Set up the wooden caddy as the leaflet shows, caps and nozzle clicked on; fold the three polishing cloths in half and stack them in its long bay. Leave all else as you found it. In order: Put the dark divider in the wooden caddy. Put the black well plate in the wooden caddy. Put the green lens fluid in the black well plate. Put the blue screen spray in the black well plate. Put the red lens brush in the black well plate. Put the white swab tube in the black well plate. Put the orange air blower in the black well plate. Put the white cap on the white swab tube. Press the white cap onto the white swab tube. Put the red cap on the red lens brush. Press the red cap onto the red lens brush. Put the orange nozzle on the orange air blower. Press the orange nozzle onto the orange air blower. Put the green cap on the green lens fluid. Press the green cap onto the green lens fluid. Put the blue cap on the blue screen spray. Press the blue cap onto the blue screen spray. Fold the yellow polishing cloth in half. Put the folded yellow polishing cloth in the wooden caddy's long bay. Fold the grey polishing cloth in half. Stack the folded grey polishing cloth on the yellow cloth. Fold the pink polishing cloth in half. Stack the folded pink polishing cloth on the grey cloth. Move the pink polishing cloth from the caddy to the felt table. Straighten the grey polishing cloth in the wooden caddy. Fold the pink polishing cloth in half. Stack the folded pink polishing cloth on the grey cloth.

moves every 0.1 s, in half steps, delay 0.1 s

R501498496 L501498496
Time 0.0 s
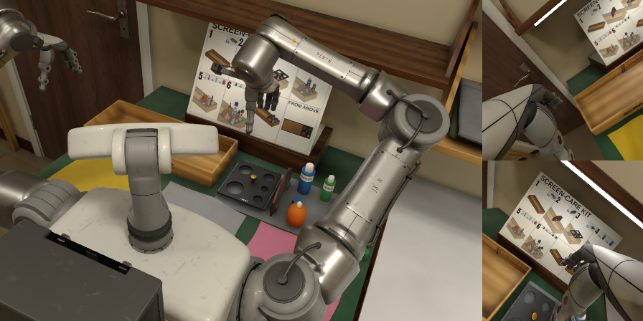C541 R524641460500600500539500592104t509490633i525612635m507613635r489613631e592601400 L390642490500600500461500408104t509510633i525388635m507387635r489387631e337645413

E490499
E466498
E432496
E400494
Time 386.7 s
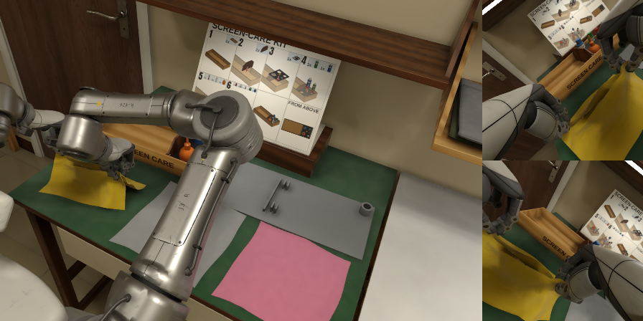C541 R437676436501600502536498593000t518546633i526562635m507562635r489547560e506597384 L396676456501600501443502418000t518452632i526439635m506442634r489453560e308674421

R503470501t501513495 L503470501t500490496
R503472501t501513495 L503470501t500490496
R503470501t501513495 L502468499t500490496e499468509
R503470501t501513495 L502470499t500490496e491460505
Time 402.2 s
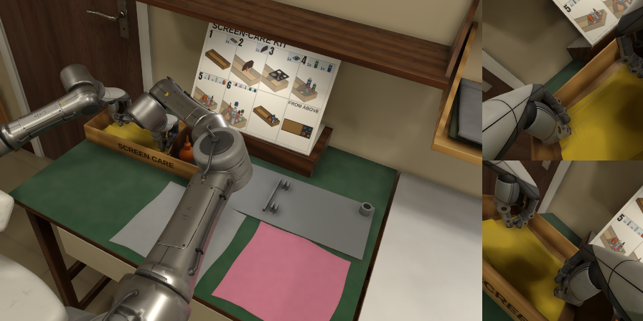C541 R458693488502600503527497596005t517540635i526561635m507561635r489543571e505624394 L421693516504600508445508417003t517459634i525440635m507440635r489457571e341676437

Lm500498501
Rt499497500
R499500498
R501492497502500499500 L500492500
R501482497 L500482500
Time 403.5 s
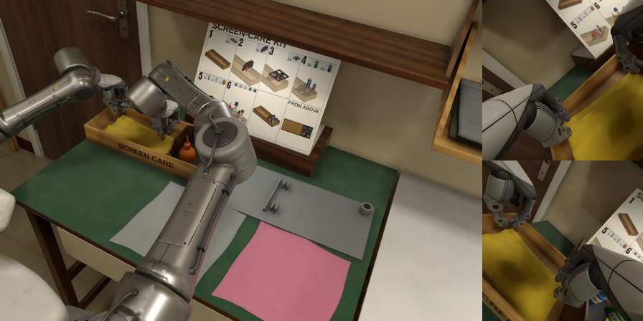C541 R459678487502600505527495596019t516533634i526568636m507568636r489543571e506615392 L419678512502600506445506416015t516465634i525434636m507433635r489457571e340667440

R502462493499500503500i500507500 L493460479t498511500i500489500m500490500
R500466494499500503500 L494466483
R500474494498500501500 L495472487498500501500
R501480496 L496480489
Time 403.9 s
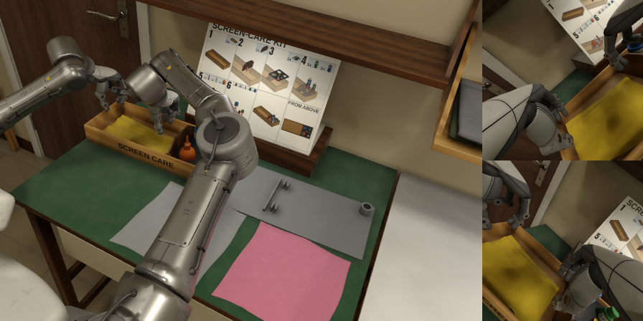C541 R459670486501600504527496596039t514523634i526578636m507578636r489543571e506612391 L417671509502600504446504416038t514477634i525422636m507422635r489457571e339664440

L499488492
R501496497
hold
hold
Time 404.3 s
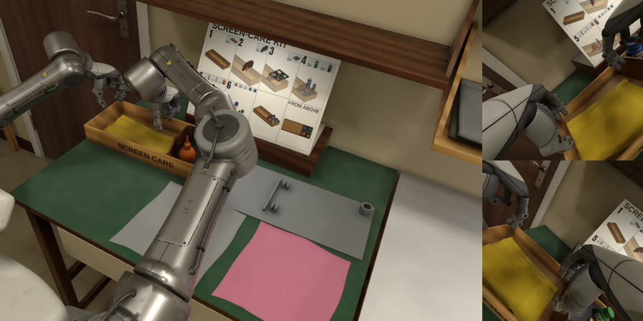C541 R459669486502600503527496596040t514523634i526578636m507578636r489543571e506612391 L417669508502600503446504416040t514477634i525421636m507422635r489457571e339663440

R497500480 L498498482e489498498
R491500463 L491500463e476502493
R488498447 L485500446e471510489
R484498438498500501500 L483498434498502501500
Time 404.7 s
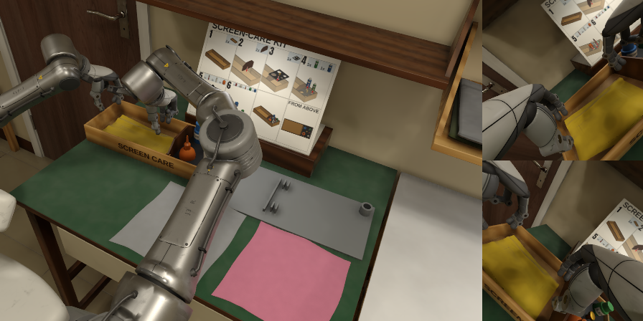C541 R457669480502600504527496596040t514523634i526578636m507578636r489543571e509610389 L415669502501600504446504416040t514477634i525421636m507422635r489457571e334664439

R483500428 L480500426
R481502422 L480502420
R485502421496502501500 L484502419496502501500
R492502422 L491502420
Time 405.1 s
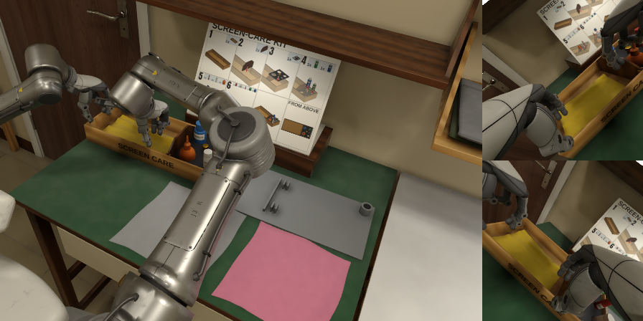C541 R454670465501600503528497596040t514523634i526578636m507578636r489543571e514605384 L411670486501600503445503417040t514477634i525421636m507422635r489457571e326666435

R509504429 L510504426
R530506436 L530504434
R552506443e552492462 L554506443498502501500
R570508447498502501500e560496455 L571508449
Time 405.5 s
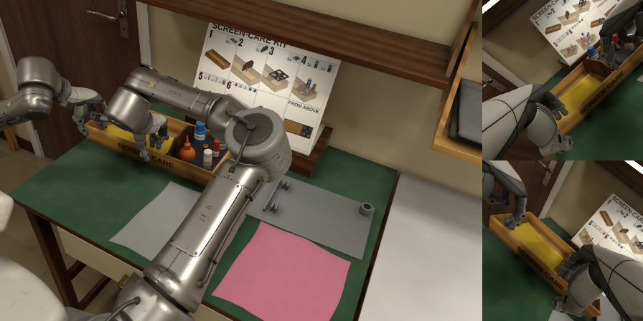C541 R459671451501600503528497596040t514523634i526578636m507578636r489543571e522602378 L416671472501600502444502417040t514477634i525421636m507422635r489457571e327668435

R580510450e565502451 L581508452500502500500
R582510450498502501500 L583508453500502500500
R582508450498502501500 L583508453e561484523
R582508450498504501500 L583508452500502500500e560480521
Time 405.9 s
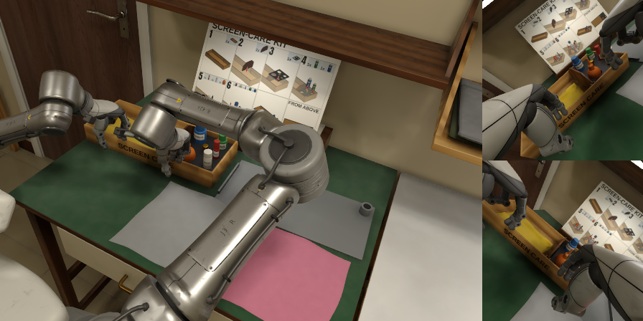C541 R473673442500600502529498596040t514523634i526578636m507578636r489543571e533602369 L431673464501600502443502418040t514477634i525421636m507422635r489457571e338670439

R581510452 L581508452e570494518
R581510452497502499500 L583510453501502497500e571490515
R583510452497502499500 L583510453e567478515
R580508450 L581508454499502498500e572484511
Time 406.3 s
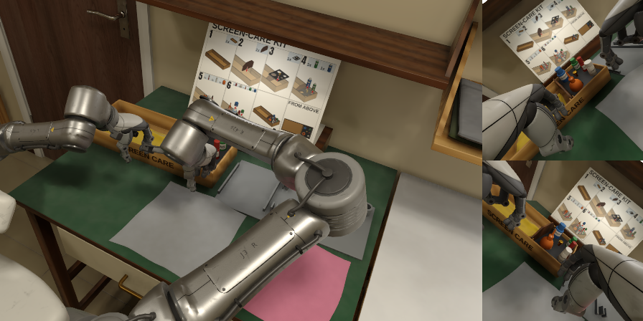C541 R493676431500600501531499595040t514523634i526578636m507578636r489543571e549604350 L450676453501600503442503418040t514477634i525421636m507422635r489457571e355664443

R574514452500502500500 L576512456499502498500
R564520460498504501500 L565518462
R553528469 L551530469502502499500
R538536476 L538538476
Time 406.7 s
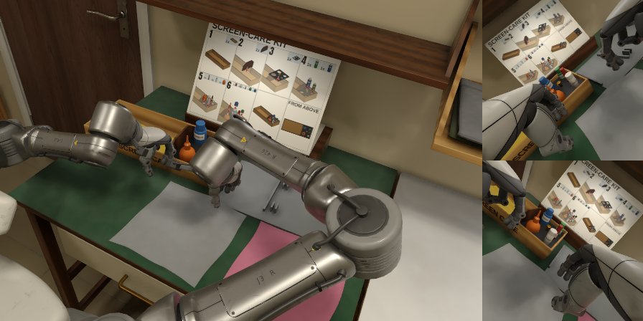C541 R507680423500600501533499594040t514523634i526578636m507578636r489543571e557607337 L465680445501600503441503419040t514477634i525421636m507422635r489457571e369666444

R526542482 L526542482
R515542488 L517540488499500498500
R508536493e505514502 L508538493
R506532494e502510506 L504534494
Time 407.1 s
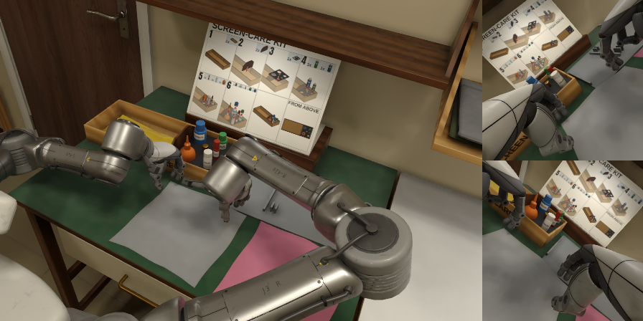C541 R512689420500600501533500594040t514523634i526578636m507578636r489543571e559611334 L469689442502600503441503419040t514477634i525421636m507422635r489457571e373671442

R503526497 L502528495
R499522498 L501522497
R497518499 L497518499
R497514499 L497514499
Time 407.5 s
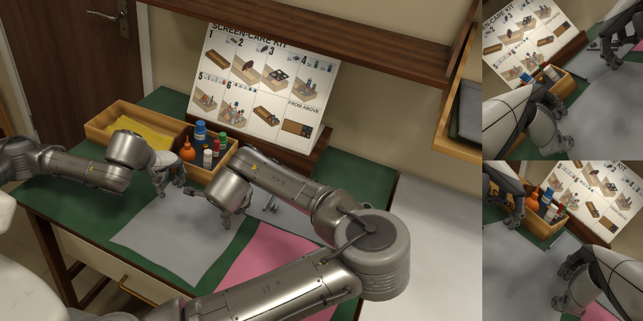C541 R512694420500600501533500594040t514523634i526578636m507578636r489543571e560613335 L470694442502600503441503419040t514477634i525421636m507422635r489457571e372675441

R497508499 L497508499
R497504499 L497506499
hold
hold
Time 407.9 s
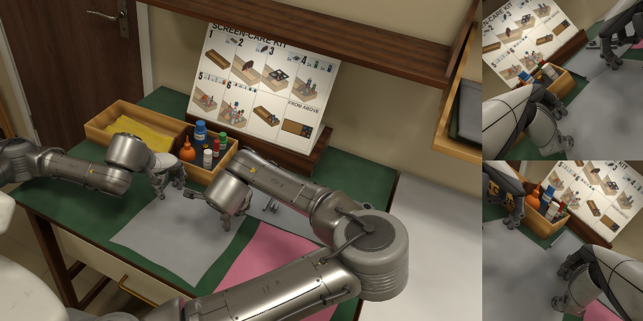C541 R512695420500600501533499594040t514523634i526578636m507578635r489543571e560614336 L470695442502600503441503419039t514477634i525421636m507422635r489457571e372675441

hold
R497504499t500502500i500498500m500498500 Lt500497500i500502500m500501500
Lt500493499i500504499m500503499r500500498
Ri500499500m500499500 Lt500494499r500500497
Rt501506499i500497499m500498499r500500499 Lt501493499r500500497
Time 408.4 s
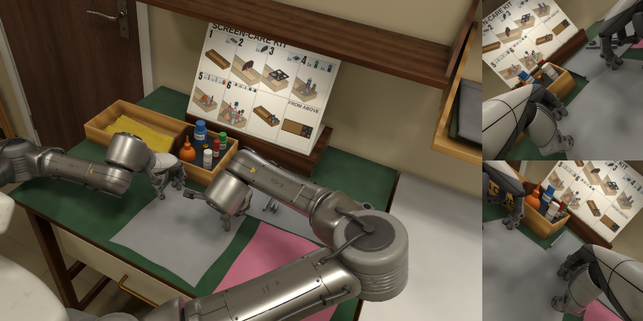C541 R512695420500600501533499594039t514523634i526578636m507577635r489543571e560614336 L470695442502600502441503419035t514476634i525425635m507424635r489457570e372675441

Rt501508499i500496499m500497499r500500497 Lt500494499i500501500r500500497
Lt500494499r500500497
Rt500506499r500500497 Lt500495499r500500497
Rt500506499i500498500r500500497 Lt500495500m500501500r500499498
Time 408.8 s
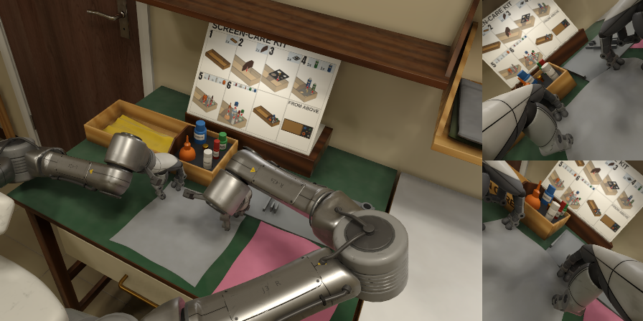C541 R512695419500600500533500594033t515526634i526575635m507575634r489544568e560614336 L470695442502600502441503419033t515474633i525425635m507424634r489457566e372675441

Rt500505499m500499500r500500497 Lt500496500r500499498
Rr500501497 Lt500495500i500501500r500499499
Rt500504500i500498500 Lt500495499m500501500r500499499
Rt500503500m500499500r500501498 Lt500495499i500501500
Ri500498500r500501499 Lt500495499
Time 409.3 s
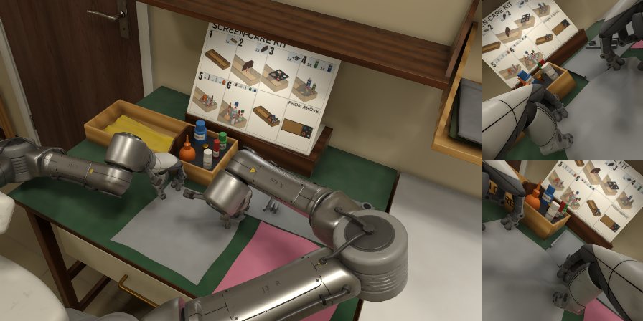C541 R512695420500600501533499594028t515530634i526574635m507573634r489545564e560614336 L470695442502600502441503419030t515473634i525427635m507426634r489455564e372675441

Rt500504499i500497500m500498500 Li500501500
Rt500504499 Lt500495499m500501500
Lt500495499
Rt500502500i500497500m500499500 Lt500495500
L498502501t500496500
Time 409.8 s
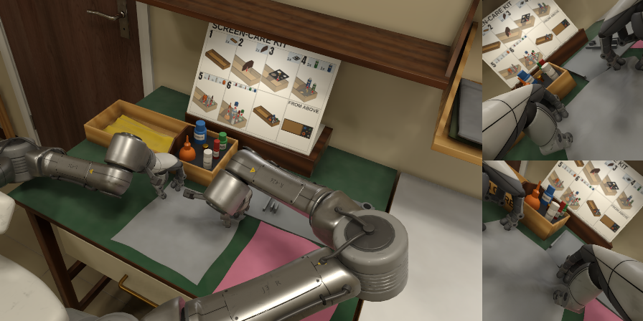C541 R512695420500600501533499594022t516534633i526573635m507571634r489545564e560614336 L470695442502600502441503419028t515472634i525427635m507427634r489455564e372675441

Rm500499500 Lt500496500i500501500
Rt500501500i500496499m500499500 Lt500495499m500501500
Rm500499500 Lt500495499i500501500
Rt500501500m500499500 Lt500495499i500501500m500501500
R499502498 Lt500496499m500501500
Li500501500
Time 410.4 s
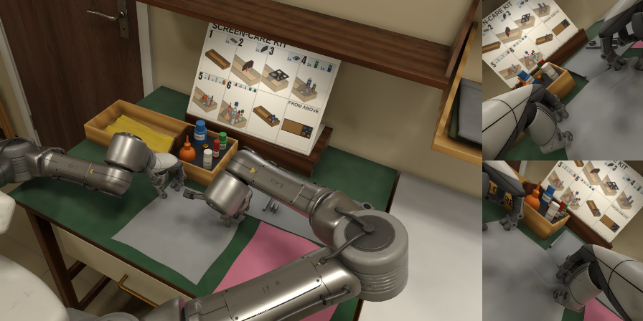C541 R512695420500600501533499594019t516535633i526571635m507570634r489545564e560614336 L470695442502600502441503419024t515469633i525429635m507428634r489455564e372675441

Lt500496500
Rt499499500r500500501 Lt500497500
Rt499500500r500499502 Lt500497500
Rt500501500m500499500r500499501 Lt500496499i500501500m500501500
Lt500496499
Ri499497500r500501499 Lt500496499i500501500m500501500
Rt500502500 Lt500497500m500501500
Rt500502500 Lt500497500
Ri500497500m500499500r500500499 Lt500497500i500501500
Rt500501500i500497500 Lm500501500
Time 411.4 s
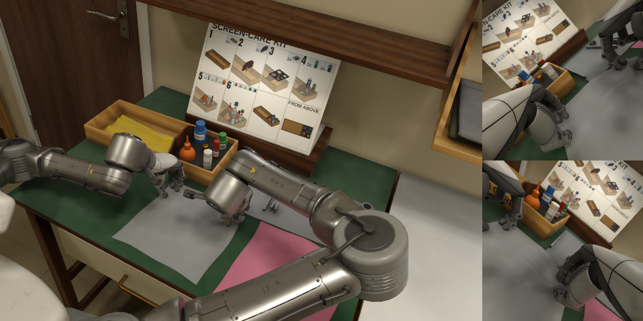C541 R512695420500600501533499594016t516537633i526570636m507568634r489545564e560614336 L470695442502600503441503419020t516467634i525431635m507430634r489455564e372675441

Ri500496499m500498500 Lt500497499i500501500
Rt500501500 Lt500496499i500501500m500501500
Lt500496499m500501500
Rt499499500r500500501 Lt500497500
Ri500499500r500499502
Rm500501500r500499503 Li500501500
Rt499498501 Lt500497499m500501500
Rm500501501r500500502 Lt500502501i501499501m500500501r500501506
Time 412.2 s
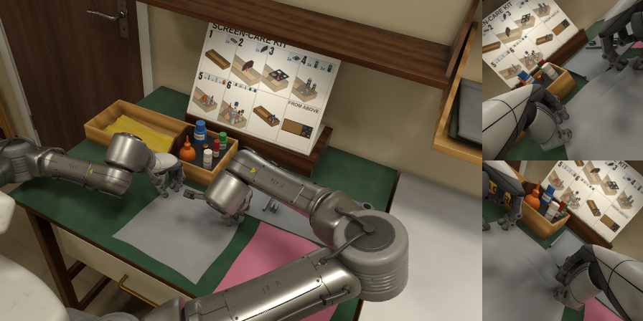C541 R512695420500600501533499594014t516537633i526567635m507567634r489544566e560614336 L470695442502600503441503419017t516465634i525433635m507432634r489455564e372675441

Rr500500502 Lt499503501
Li500499500r500501506
L497496499t499504501
L497492499t499506501i500499500m500498500
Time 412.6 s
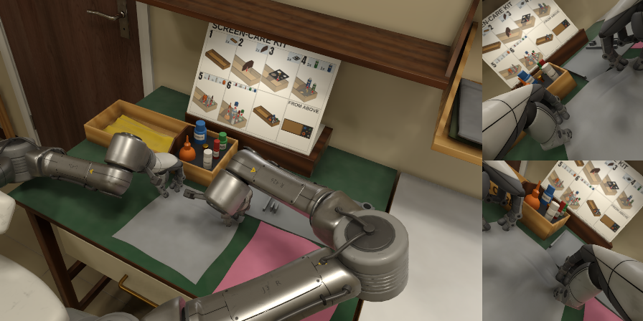C541 R512695420500600501533499594014t516537634i526567635m507567635r489544568e560614336 L470695442502600503441503419018t516466634i526432635m507432635r489456570e372675441

Rr500500501 L500492500500500500500t498509500i500495500m500495500
L501494502t499508500i500492500m500492500
L501496502498500501500t499507499i500491500m500491500
L501498504
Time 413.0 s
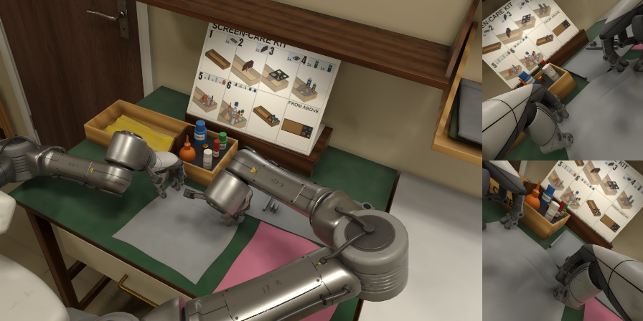C541 R512695420500600501533499594014t516537634i526567635m507567635r489544569e560614336 L470694442502600502441503419033t514475634i525426635m507425635r489456571e373675441

L502498506t500502500
L502498506499500503500
hold
hold
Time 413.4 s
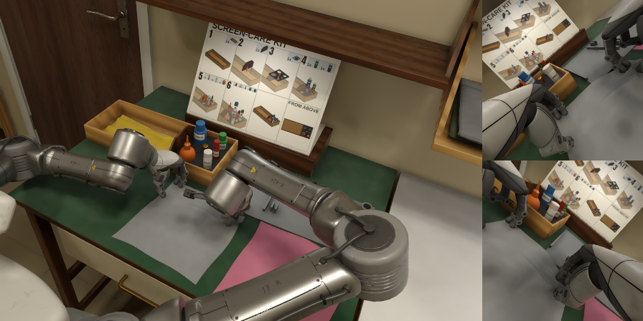C541 R512695420500600501533499594014t516537634i526567635m507567635r489544569e560614336 L471694443500600501441501419041t514478634i526421635m507421635r489456571e373674441

L497500499
L498504501
L498506501
L499506498
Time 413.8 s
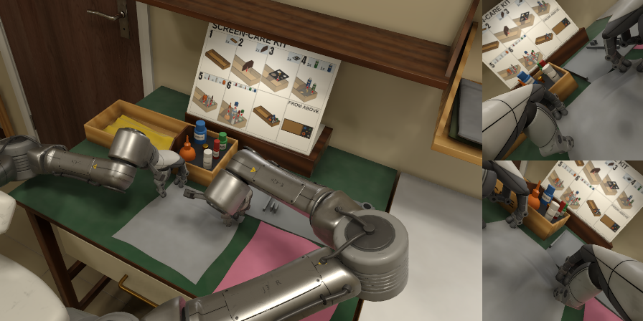C541 R512695420500600501533499594014t516537634i526567635m507567635r489544569e560614336 L471695443500600501441501419041t514478634i526421635m507421635r489456571e373674441

L499504498
L499504498
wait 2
Lt500498500
Lt501494499i500502500m500502500r500500499
Lt501493499i500503500r500500497
hold
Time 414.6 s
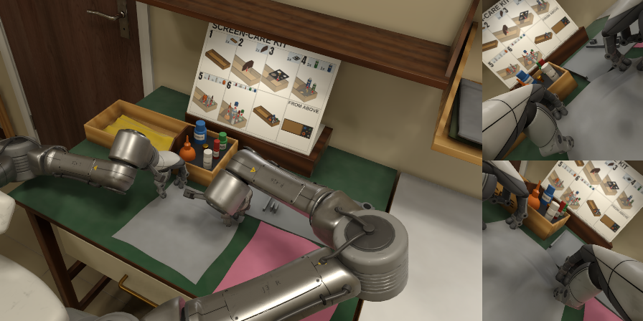C541 R512695420500600501533499594014t516537634i526567635m507567635r489544569e560614336 L471695443500600501441501419039t514476634i526421635m507421635r489456570e373675441

Lt500495499m500502499r500500497
Lt500497500i500503500r500500497
Lm500502500r500500497
Lt500498500i500504499r500499497
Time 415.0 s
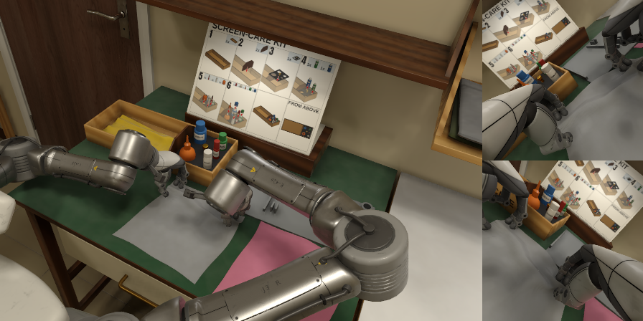C541 R512695420500600501533499594014t516537634i526567635m507567635r489544569e560614336 L471695444501600501441501419032t515471633i525422636m506423634r489456566e373675441

Lm500502500
L497502499t500497500i500505500
Li500503500
Lm500501500
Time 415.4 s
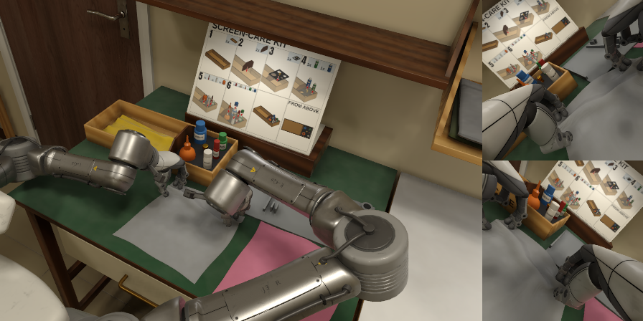C541 R512695420500600501533499594014t516537634i526567635m507567635r489544569e560614336 L471695443500600501441501419028t515470634i526425635m506425634r489455564e373675441

Lt500497499i500503499m500502500
Lt500497499
Lm500502500
Lt500499500
hold
Li500502500
Lt500499500
hold
Lt500498500m500501500
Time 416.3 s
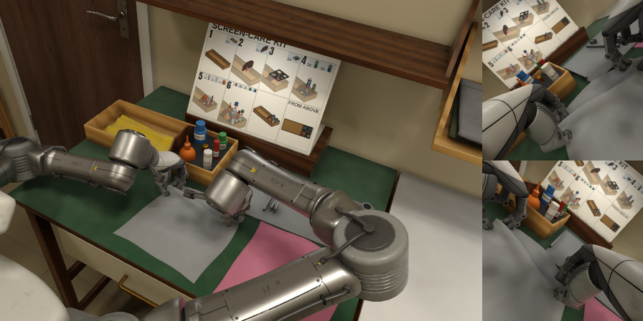C541 R512695420500600501533499594014t516537634i526567635m507567635r489544569e560614336 L471695443500600501441501419021t516466634i525428635m506429634r489455564e373675441

Lt500498500i499502500
Lt500498500
Lt500497500i500503500m500502500
Rr500499501 Lt500497499i500503500r500499499
Ri500500501m500499501r500499502 Lt500496499i500504500m500502500
Rt499500500i500501500m500499500 Lt500497499r500499498
Rt500505499i499498500m500497499r500500499 Lt500498500m500502500
Rt500506499r500500497 Lt500498500i500504499
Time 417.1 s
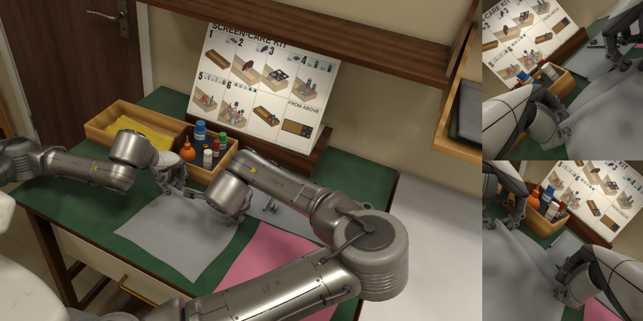C541 R512695420500600501533499594013t516537634i526567635m507566635r489543570e560614336 L471695444501600501441501419015t517462633i526430636m506431634r489454562e373675441

Rt500505499 Lt499505502i500502500m500499501r500503509
Rm500499500r500500497 Li500501500m500499501
Rt499500500r500500497 Lt499500500i500502500m500501500
Rt499498501i500499500r500501498 Lt500495499i499504499m500503499r500499498
